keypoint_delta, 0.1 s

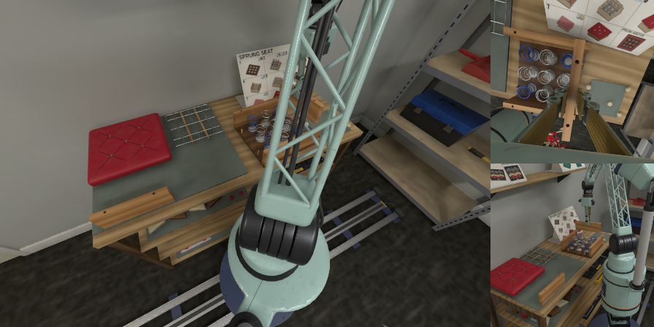R 244 470 728, 0 100 -5, 85 2 52, 21. Base. Head -58 54. Camera 687, 0 81 59, 100 0 0

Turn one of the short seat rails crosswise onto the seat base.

R516511510513501509495499495 B500500500
